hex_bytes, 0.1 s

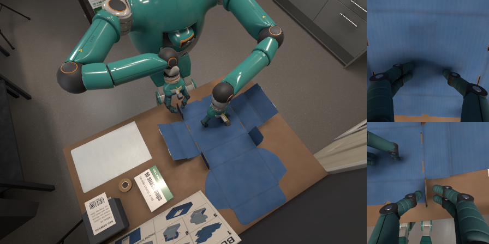R -11 728 388, 14 94 -31, -91 0 -42, 20, tips 0 -19 145, 12 18 146, -12 17 147. L 151 789 346, 3 100 -4, -91 1 -41, 59, tips 0 38 145, 12 -38 147, -12 -39 146. Base. Camera 808, 1 92 40, 100 -1 0

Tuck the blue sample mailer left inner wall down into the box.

7F17FE83A800800800E9280080D8008007F17FF8007ED80080080080080080080080A800800800800800800800800800800800800
